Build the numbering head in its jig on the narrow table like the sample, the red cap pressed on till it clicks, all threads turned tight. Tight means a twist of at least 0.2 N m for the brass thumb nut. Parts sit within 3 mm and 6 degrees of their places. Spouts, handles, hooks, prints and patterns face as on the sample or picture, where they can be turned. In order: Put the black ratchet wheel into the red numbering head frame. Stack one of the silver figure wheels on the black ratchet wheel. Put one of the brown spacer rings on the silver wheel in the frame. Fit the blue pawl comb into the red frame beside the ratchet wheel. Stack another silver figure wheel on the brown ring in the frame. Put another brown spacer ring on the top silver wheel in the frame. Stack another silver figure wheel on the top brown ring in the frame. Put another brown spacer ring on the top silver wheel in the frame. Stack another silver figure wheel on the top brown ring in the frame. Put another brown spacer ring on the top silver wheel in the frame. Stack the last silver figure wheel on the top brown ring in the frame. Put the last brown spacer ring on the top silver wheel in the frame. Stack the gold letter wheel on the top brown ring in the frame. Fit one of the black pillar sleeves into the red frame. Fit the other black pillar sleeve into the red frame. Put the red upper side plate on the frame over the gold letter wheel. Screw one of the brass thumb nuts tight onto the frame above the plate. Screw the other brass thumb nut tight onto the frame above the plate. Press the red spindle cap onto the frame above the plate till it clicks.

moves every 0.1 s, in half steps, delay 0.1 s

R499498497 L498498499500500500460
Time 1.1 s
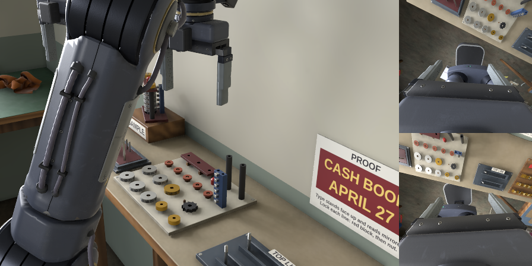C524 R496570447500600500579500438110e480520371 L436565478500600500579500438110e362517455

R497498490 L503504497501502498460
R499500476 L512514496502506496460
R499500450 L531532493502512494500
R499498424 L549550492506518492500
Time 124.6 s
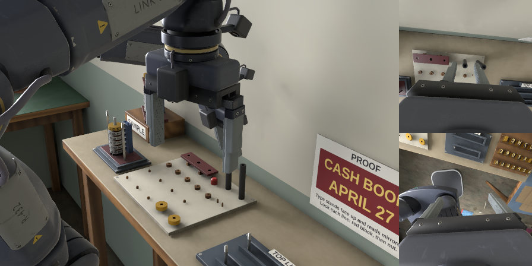C524 R496570389500600500579500438110e452527326 L516618491522597514555500416041e428547467

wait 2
L496508500500500500482
L496516500
L497524501
L498526499
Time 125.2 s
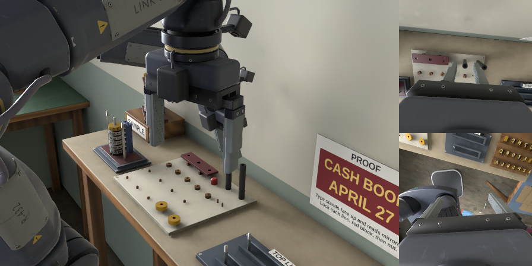C524 R496570389500600500579500438110e452527326 L516620491522597514555500416025e428547467

L498524499
L497514501
L497504501
hold
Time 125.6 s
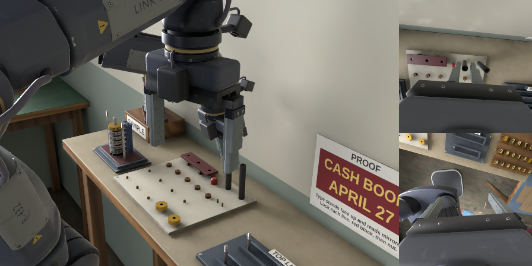C524 R496570389500600500579500438110e452527326 L516625491521597514555500416023e429549467

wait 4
L496498500
hold
hold
L497498501
hold
L498498499500500500477
hold
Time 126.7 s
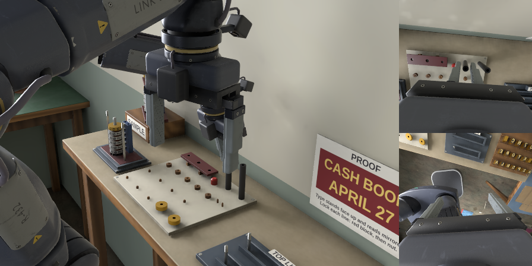C524 R496570389500600500579500438110e452527326 L516625491521597514555500416023e429548468

hold
hold
hold
hold
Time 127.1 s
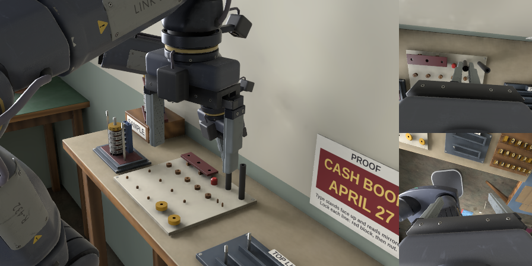C524 R496570389500600500579500438110e452527326 L516625491521597514555500416014e429548467

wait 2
L496486500
L495472502
L484456508
L466450521
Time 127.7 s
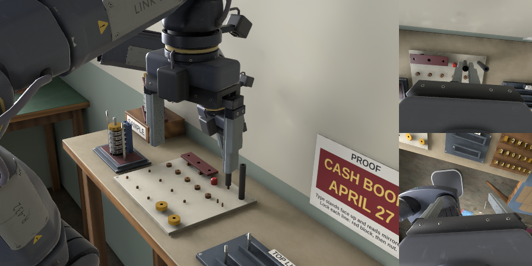C524 R497570389500600500579500438110e452527326 L515620492522597514555500416014e427546467

L444452536498500499500
L426458548
L417464555
L412464557
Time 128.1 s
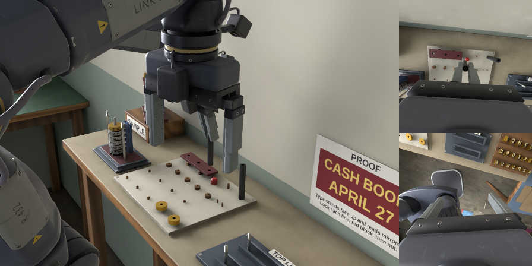C524 R496570389500600500579500438110e452527326 L501611501522597514555499416014e414538472

L412462557498500499500
L414464556
L414464556
L414464558500500500500
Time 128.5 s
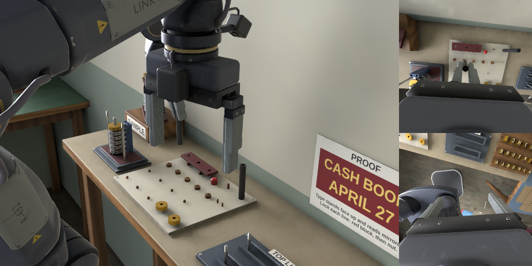C524 R496570389500600500579500438110e452527326 L483603513523597513555498416014e399531476

L414462558
L412464557498500499500
L412468557
L411474559
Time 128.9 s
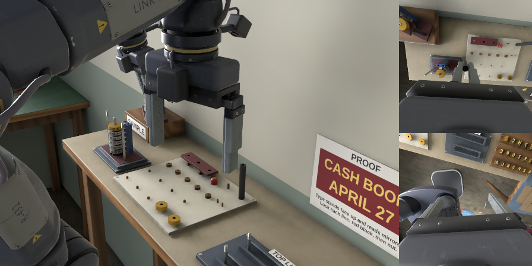C524 R496569389500600500579500438110e452527326 L465596525523596512555497416014e385528477

L411482559
L414486558
L420490554498500499500
L426492550
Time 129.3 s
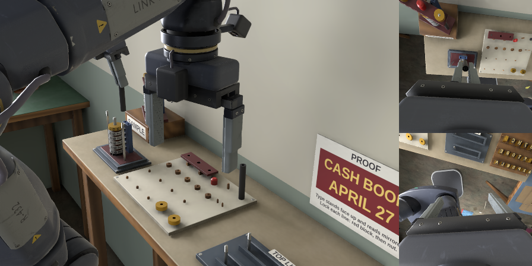C524 R496569389500600500579500438110e452527326 L446593538524597511555496416014e375527478

L445498534
L466502519
L486508507
L495510502
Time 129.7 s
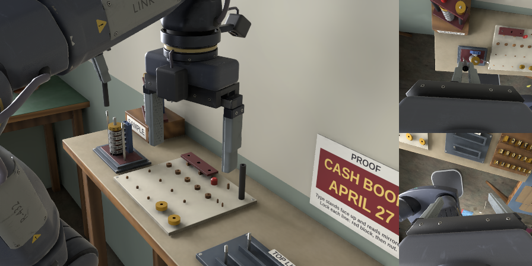C524 R496569389500600500579500438110e452527326 L438594543524597511555496416014e372528479

L498506499
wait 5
L499498497
hold
hold
hold
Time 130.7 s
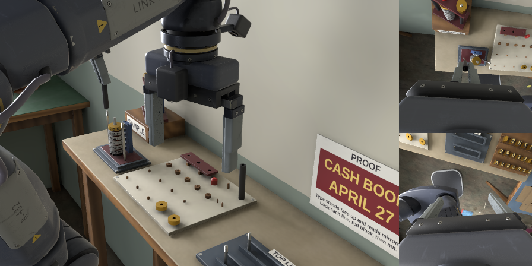C524 R496569389500600500579500438110e452527326 L438595543524597511555496416014e372528479

hold
L499500497
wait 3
L499504497
L499512497
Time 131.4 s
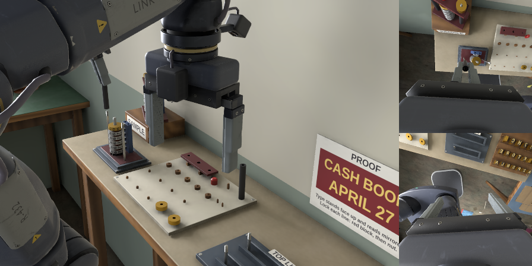C524 R496569389500600500579500438110e452527326 L439596543524597511555496416014e372528479

L496518498
L496518500
L497520501
L498522499501500503500
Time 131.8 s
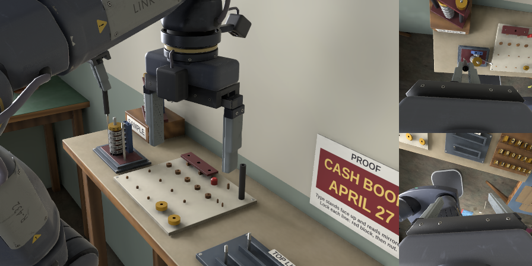C524 R496569389500600500579500438110e452527326 L438600543524596511555496416014e372528480

L500532496505500504500
L500544494507500505500
L500560494505500504500e504508512
L500570496e505514519
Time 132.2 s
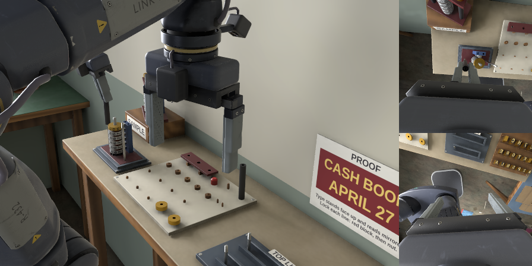C524 R496569389500600500579500438110e452527326 L439610542521597514555500416014e374529482

L499566497
L497554497
L497534497
L499518497
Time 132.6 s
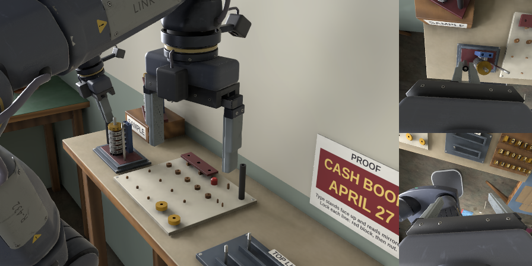C524 R496569389500600500579500438110e452527326 L439622542521597514555500416014e375532485

L499506497
hold
hold
L499498497500500500510
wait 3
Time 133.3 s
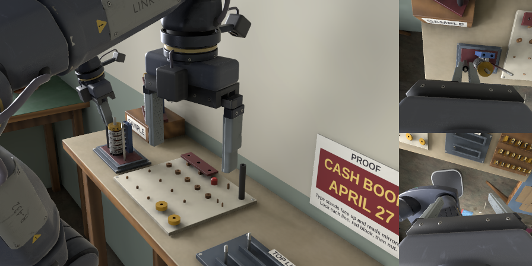C524 R496569389500600500579500438110e452527326 L439623542521597514555500416014e376532485

hold
L498498499
L498492499
L498480499
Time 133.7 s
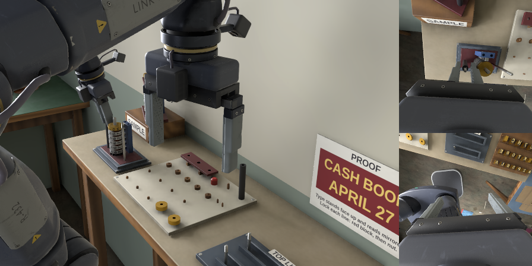C524 R496569389500600500579500438110e452527326 L439622542521597514555500416024e375532485

L501460498
L504434495
L519424484
L545434464
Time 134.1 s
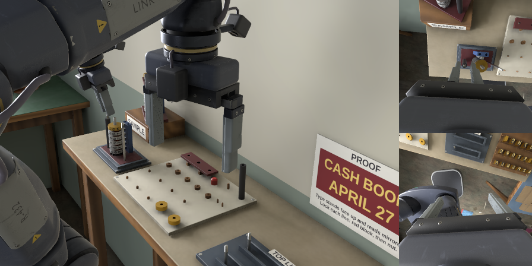C524 R496569389500600500579500438110e452527326 L441611541521597514555500416024e374529482

L567458447
L579480439
L582496436
L583502435
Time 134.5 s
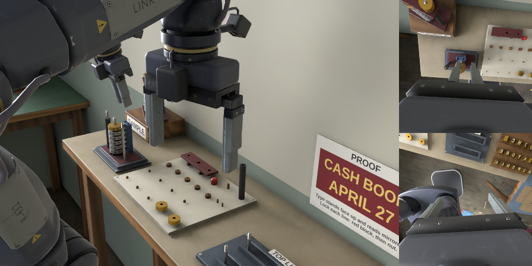C524 R496569389500600500579500438110e452527326 L457605529521597514555500416024e382528479

L580504438501500498500
L583508435
L583512435
L582512436
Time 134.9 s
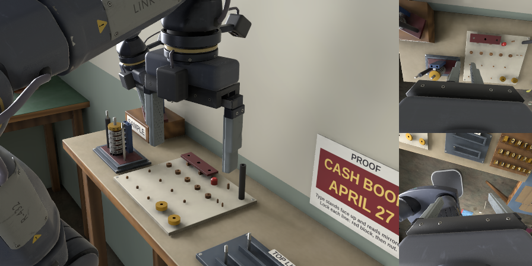C524 R496569389500600500579500438110e452527326 L475607516521597514555500416024e394530476

L581512438
L580514438
L583514435
L583514435
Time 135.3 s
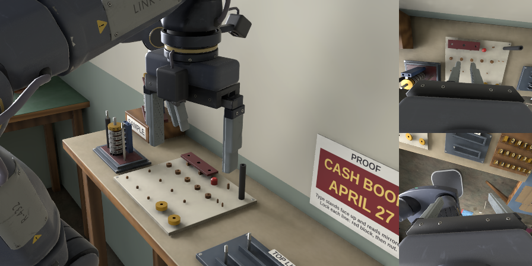C524 R496569389500600500579500438110e452527326 L493610502521597514555500416024e408534473

L580514438
L580514436
L580512438
L578512441
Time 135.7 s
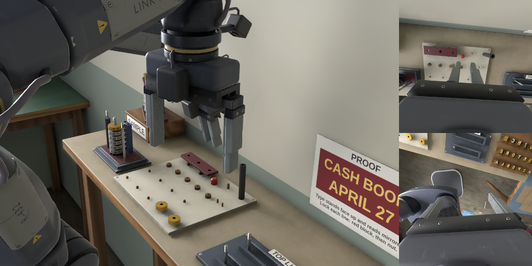C524 R496570389500600500579500438110e452527326 L511614489521597514555500416024e423542466

L566512449
L549512460
L530510475
L512512487
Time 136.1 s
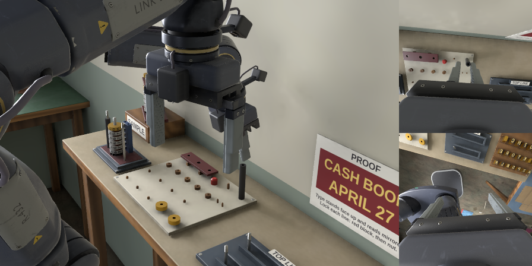C524 R497570389500600500579500438110e452527326 L523617480521597514555500416024e433550461

L501508498
L497504501
hold
hold
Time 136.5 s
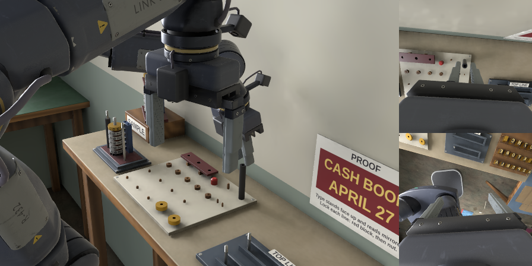C524 R496570389500600500579500438110e452527326 L523618480521597514555500416024e434550461

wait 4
L495498502
hold
hold
hold
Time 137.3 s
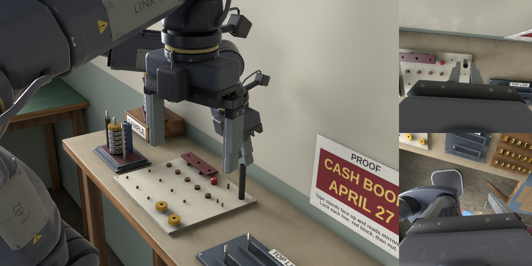C524 R496570389500600500579500438110e452527326 L523618480521597514555500416024e433550461

L498506499
L498516499
L497524501
L497526501501500498500
L496520500
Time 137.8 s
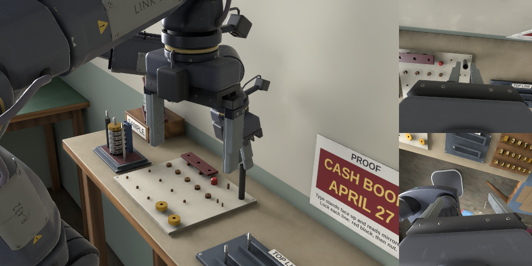C524 R496570389500600500579500438110e452527326 L523622481521597514555500416024e434551462

L496512500
L497504501
hold
hold
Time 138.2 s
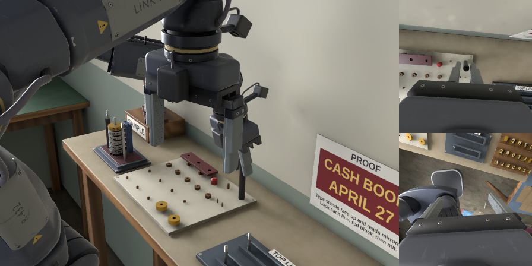C524 R496570389500600500579500438110e452527326 L523625481522597514555500416024e434551462

hold
L498498499500500500477
hold
hold
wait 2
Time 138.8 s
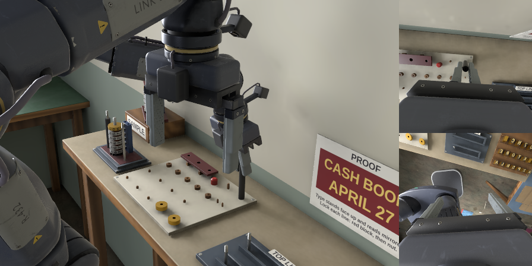C524 R496570389500600500579500438110e452527326 L523625481522597514555500416014e434551462

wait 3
L496486500
L493470501
L482454508500494500500
L466446519500490500500
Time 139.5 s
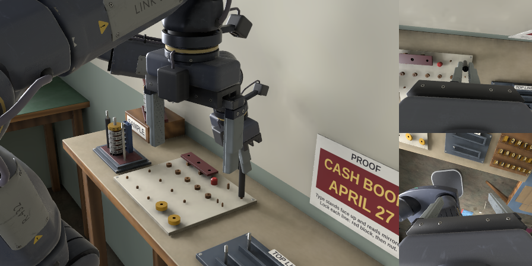C524 R497570389500600500579500438110e452527326 L522621481522596514555500416014e432549462

L444450531500482500500
L423458544501476503500
L412458552501472503500
L412460552501472503500
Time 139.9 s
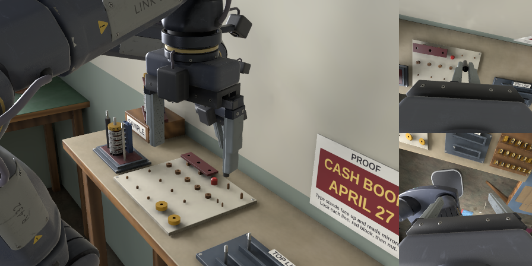C524 R496570389500600500579500438110e452527326 L510611488519597518567501425014e421538463

L412460552501472503500
L412460552501472503500e436464513
L410458552502472501500
L412460552502472501500
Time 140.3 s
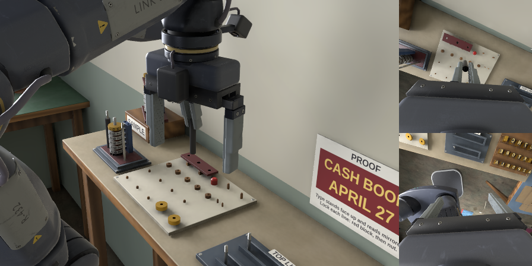C524 R496570389500600500579500438110e452527326 L491603500514597522581502441014e407530466

L410462552501472503500
L406466555499470502500
L408474555500470500500
L407480553501472503500
